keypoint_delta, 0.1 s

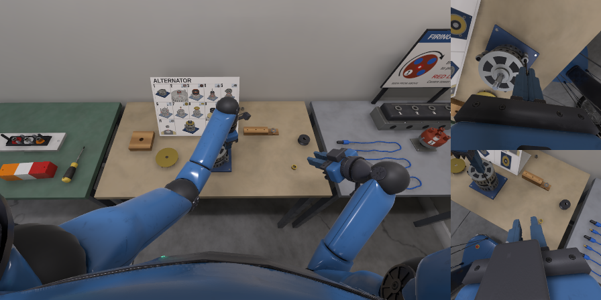R 296 581 336, -33 70 63, 79 -16 60, 20. L 9 719 481, 0 100 0, 38 0 -92, 4. Base. Camera 888, 0 84 54, 100 0 0

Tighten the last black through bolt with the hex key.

R500500501500501499500501500 L500503501496501504504501497 B500500500
